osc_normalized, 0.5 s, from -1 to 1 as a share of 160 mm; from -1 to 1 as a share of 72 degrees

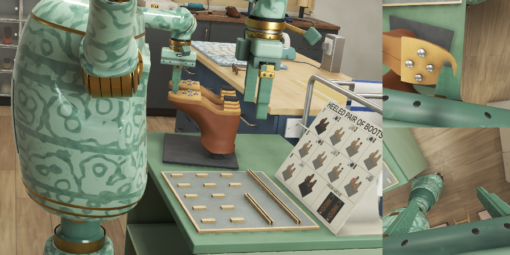R 319 -352 432, 0 0 -100, 0 -100 0, 110. L 245 555 244, -1 -1 -100, -100 7 1, 0. Base. Camera 84 -1454 702, 11 95 -28, 99 -8 10

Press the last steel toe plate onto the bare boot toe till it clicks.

[0.000, 0.000, 0.000, 0.000, 0.000, 0.000, -1.00, -0.040, -0.073, 0.366, 0.000, 0.000, 0.000, 0.27, 0.000, 0.000, 0.000]
